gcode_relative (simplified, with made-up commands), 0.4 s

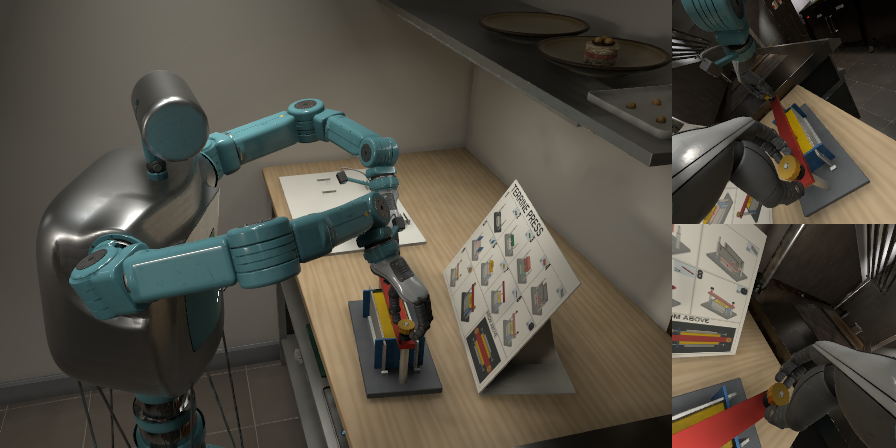R 565 -111 161, 0 0 -100, 71 -71 0, 34, tips 13 22 124, 24 70 125, 7 71 125. L 508 136 159, 0 2 -100, -35 94 1, 36, tips 15 -21 124, 24 -73 125, 6 -73 125. Base. Camera 545 -1025 893, -11 86 -50, 99 12 0

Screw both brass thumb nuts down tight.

T1 G91 G1 X-0.6 Y-0.3 Z0.2 A-0.3 B0.4 C37.4 S35.4
T1 M100 (thumb) 1.1 0.6 0.0
T1 M100 (index) 0.0 1.5 0.0
T2 G91 G1 X-0.6 Y-0.3 Z0.3 A-0.3 B-0.3 C37.2 S36.4
T2 M100 (index) 0.1 1.4 0.1
T2 M100 (middle) 1.0 1.1 0.2
